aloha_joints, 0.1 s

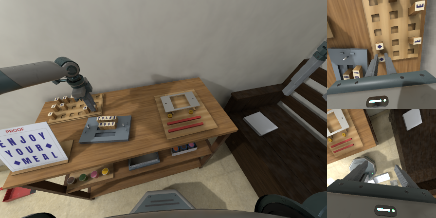R joints 123 82 -89 121 -68 115 -119, 388 -473 326, 0 0 -100, -30 -96 0, 102. L joints 91 53 -103 93 90 -77 -38, 632 373 44, 1 0 -100, 98 19 1, 23. Torso joints 663. Base. Camera 132 -6 584, 65 -4 -76, -6 -100 0
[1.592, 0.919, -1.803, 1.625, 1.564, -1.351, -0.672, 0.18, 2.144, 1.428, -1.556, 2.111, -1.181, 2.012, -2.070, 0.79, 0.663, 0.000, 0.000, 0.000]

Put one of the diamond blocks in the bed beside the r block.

[1.612, 0.924, -1.794, 1.632, 1.576, -1.374, -0.672, 0.11, 2.144, 1.428, -1.556, 2.111, -1.181, 2.012, -2.070, 0.79, 0.663, 0.000, 0.000, 0.000]
